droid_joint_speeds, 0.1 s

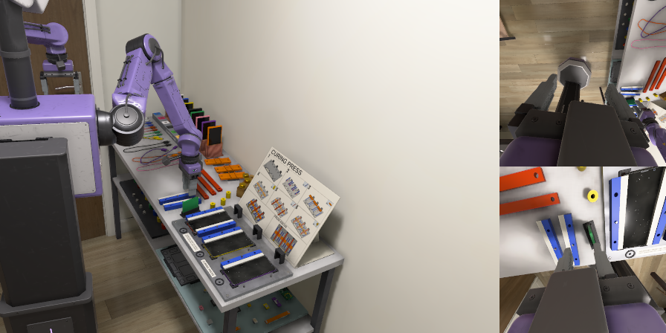R joints 128 11 -43 130 94 -31 -37, 246 -470 82, -1 0 -100, -97 -22 1, 41. L joints 142 -13 37 68 12 -90 67, 515 -46 374, 0 0 -100, 0 -100 0, 94. Torso joints 831. Base. Camera -1060 -197 923, 82 -32 -48, -32 -94 9

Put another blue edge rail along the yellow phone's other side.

[-0.29, -0.19, 0.36, -0.41, -0.17, 0.05, 0.67, 0.56, 0.01, -0.01, 0.01, -0.02, 0.01, -0.03, 0.02, 0.00, -0.007, 0.000, 0.000, 0.00]
